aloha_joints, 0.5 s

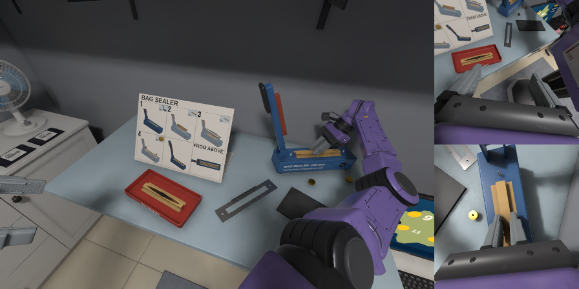R joints -49 68 -107 51 45 134 -153, 224 -750 932, 32 38 -87, 76 -65 0, 18. L joints 116 48 82 98 129 83 -81, 449 47 1167, -22 -75 -62, -97 26 3, 94. Torso joints 722. Base. Camera 110 -60 1451, 54 -53 -65, -71 -71 0
[2.026, 0.836, 1.438, 1.717, 2.247, 1.449, -1.422, 1.00, -0.862, 1.192, -1.865, 0.887, 0.779, 2.345, -2.676, 0.19, 0.722, 0.000, 0.000, 0.000]

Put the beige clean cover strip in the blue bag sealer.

[2.026, 0.836, 1.438, 1.717, 2.247, 1.449, -1.422, 1.00, -0.861, 1.192, -1.866, 0.884, 0.780, 2.346, -2.678, 0.43, 0.723, 0.000, 0.000, 0.000]
